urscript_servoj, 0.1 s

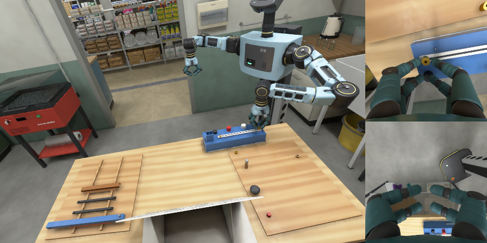R joints 95 87 -81 126 -81 101 70, 362 -340 235, 0 0 -100, -87 50 0, 13, tips 19 -15 109, 19 14 109, -19 15 109, -19 -15 109. L joints 50 63 -61 131 -108 95 22, 356 213 94, 0 0 -100, 76 -64 0, 18, tips 19 17 131, 19 -17 130, -19 -12 128, -19 12 128. Torso joints 715. Base. Camera 1083 678 770, -39 -70 -60, -81 57 -14
servoj([1.6557, 1.5133, -1.4072, 2.1913, -1.4222, 1.7671, 1.2166]) # right
rq_move(226) # right
set_thumb([0.019, -0.015, 0.109]) # right
set_index([0.019, 0.014, 0.109]) # right
set_middle([-0.019, 0.015, 0.109]) # right
set_ring([-0.019, -0.015, 0.109]) # right
servoj([0.8648, 1.1055, -1.0703, 2.2822, -1.8889, 1.6519, 0.3853]) # left
rq_move(214) # left
set_thumb([0.019, 0.017, 0.131]) # left
set_index([0.019, -0.017, 0.130]) # left
set_middle([-0.019, -0.012, 0.128]) # left
set_ring([-0.019, 0.012, 0.128]) # left
set_torso([0.715])
set_base([0.000, 0.000, 0.0000])

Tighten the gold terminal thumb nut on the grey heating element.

rq_move(227) # right
set_thumb([0.019, -0.014, 0.109]) # right
set_middle([-0.019, 0.014, 0.108]) # right
set_ring([-0.019, -0.014, 0.108]) # right
servoj([0.8321, 1.0509, -1.0197, 2.2354, -1.9082, 1.6875, 1.0804]) # left
rq_move(208) # left
set_thumb([0.019, 0.018, 0.131]) # left
set_index([0.019, -0.018, 0.131]) # left
set_middle([-0.019, -0.018, 0.131]) # left
set_ring([-0.019, 0.018, 0.131]) # left
